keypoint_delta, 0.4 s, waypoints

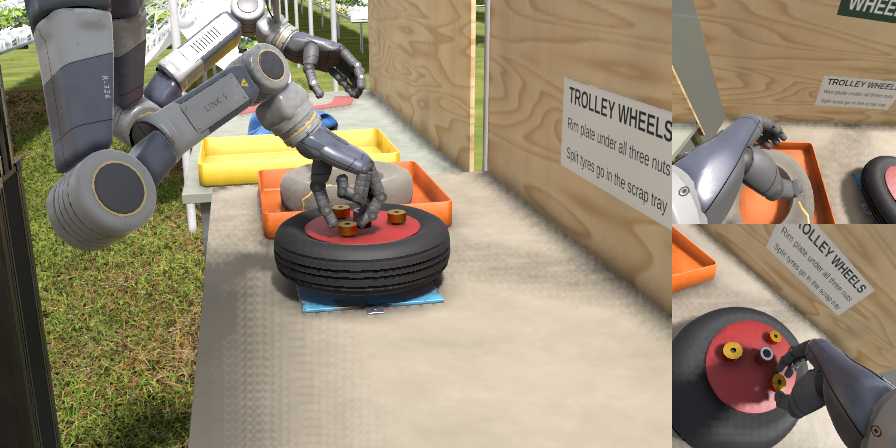R 2 340 1149, 0 100 0, 99 0 13, 26, tips 10 28 123, 25 69 125, 6 68 124, -9 40 58, -22 41 53. L -2 216 1574, 30 73 -61, -93 6 -37, 65, tips 15 -7 124, 21 -87 125, 4 -87 126, -13 -87 122, -28 -89 109. Base. Camera 457, -1 29 96, 100 3 0

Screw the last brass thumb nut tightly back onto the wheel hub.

R537455450484498550530490555t504487501i499511500m500512501r499500505l501498504 L500500500504500502496500498t500500500i500499500m500499500r500500500 B500500500
